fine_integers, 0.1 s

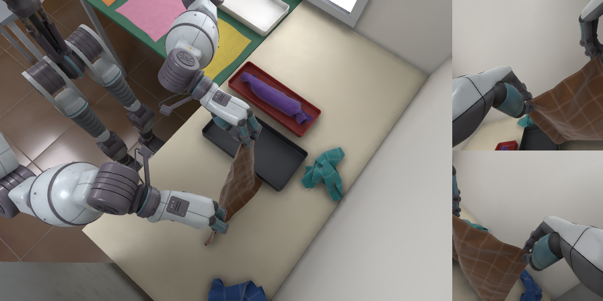R 698 -105 287, 34 14 -93, 86 34 37, 0, tips 22 51 151, 30 70 154, 6 67 152. L 628 117 264, 54 1 -84, -82 -21 -53, 0, tips 22 -48 154, 32 -64 155, 6 -60 154. Base. Camera 784 -165 1047, -22 27 -94, 78 63 0
69753,-10532,28737,16267,23945,4625,0,2181,5124,15091,2969,6961,15389,554,6680,15234,62811,11689,26444,-21067,16997,-6053,0,2246,-4789,15400,3199,-6386,15533,622,-5983,15409,0,0,0

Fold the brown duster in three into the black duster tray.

69707,-8913,30243,15635,24366,4811,0,2308,6255,14677,2887,5877,14984,575,6467,15133,61164,12699,28341,-21527,16509,-6091,0,2348,-7039,14538,2918,-4772,14852,656,-5465,15163,1,7,1
